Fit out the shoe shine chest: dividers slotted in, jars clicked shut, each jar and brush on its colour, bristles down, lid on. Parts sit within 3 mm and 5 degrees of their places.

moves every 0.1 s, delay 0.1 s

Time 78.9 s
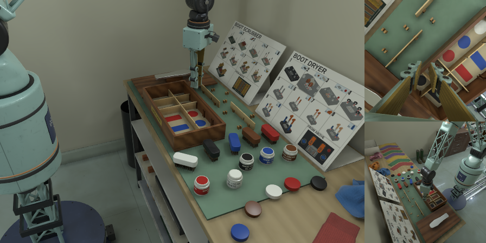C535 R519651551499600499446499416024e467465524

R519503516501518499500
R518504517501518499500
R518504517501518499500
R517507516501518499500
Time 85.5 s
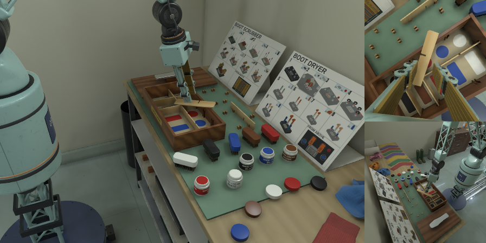C535 R509652524525596511466519408044e465456507

R501505501504507497500
R500503500502503499500
R500501500501501500500
hold
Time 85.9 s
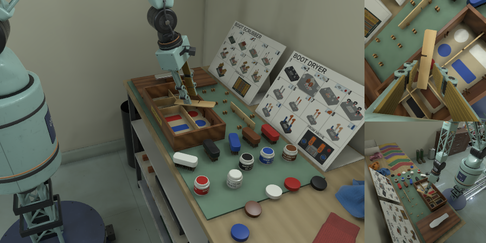C535 R509655525529595513458525413044e467458507

R500500500
hold
hold
R502506500
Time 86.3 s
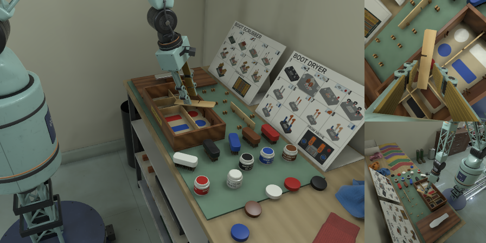C535 R509655525529595513458525413044e467458507

R504512501499501500500
R504513501
R502509501499501500500
R501505500
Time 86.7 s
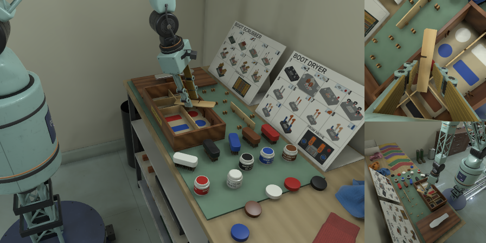C535 R510659525529595512457524413044e471462510

hold
hold
hold
R500500500500500500460
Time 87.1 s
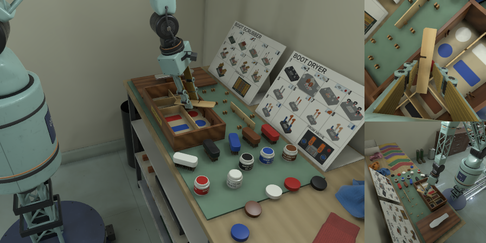C535 R511660525529595511457524413044e471463510

R500500500500500500460
R500500500500500500460
R500500500500500500460
R500500500500500500466
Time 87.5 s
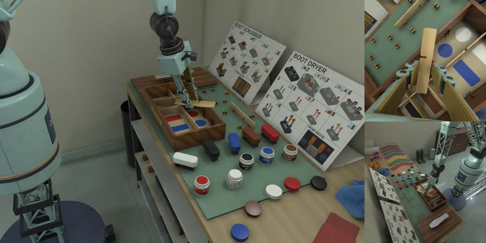C535 R511660525529595511457524413033e471463510

hold
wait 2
R500491501500499500500
R499483503499497499500
R494481511497492501500
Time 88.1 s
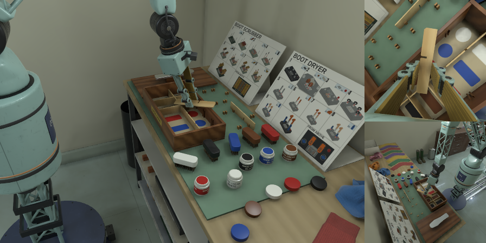C535 R511657525530595512458524413033e468459509

R491484520495486503500
R489489527494483504500
R488493529495483505500
R488497530495483505500
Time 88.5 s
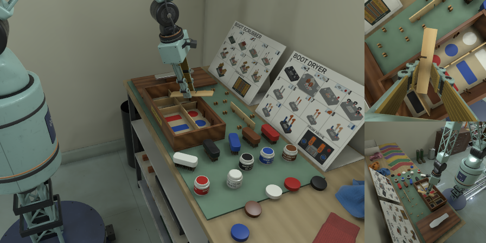C535 R506651534524597510477516404033e460454515

R488498530495482505500
R487500531495482505500
R485501532495482505500
R486501532496482505500
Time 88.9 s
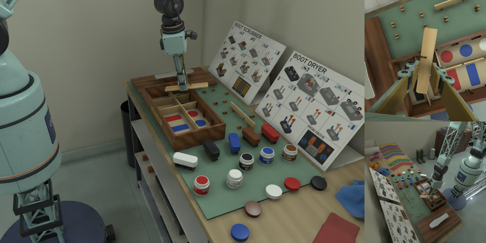C535 R501650547514599507502507400033e456455524

R487500531496482505500
R487501530496482506500
R488502528497484506500
R492505520498488505500
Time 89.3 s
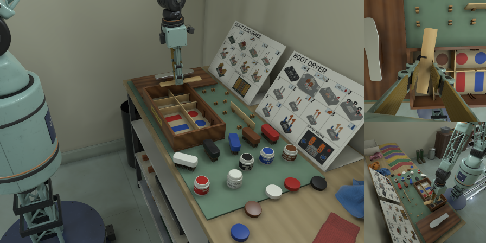C535 R495651560505600502529500404033e453458534

R495506512499492504500
R497505505500496502500
R499501502
R500500500
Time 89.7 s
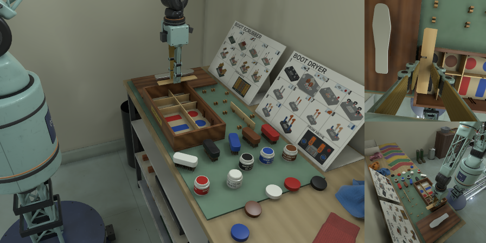C535 R493653565500600499539500408033e454460537

hold
hold
hold
R500502500499500500500
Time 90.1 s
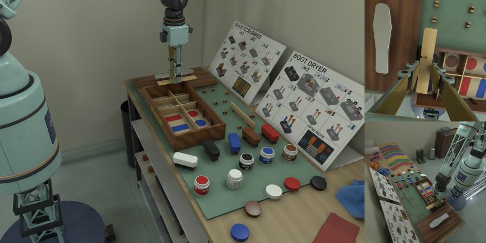C535 R493653565500600500538500408033e454460537

R500505501497499499500
R500505501
R500504501497500498500
R500503500
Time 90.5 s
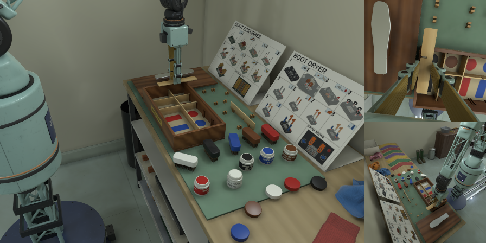C535 R493654565501600497539497408033e454462540

R500503501498500499500
hold
hold
hold
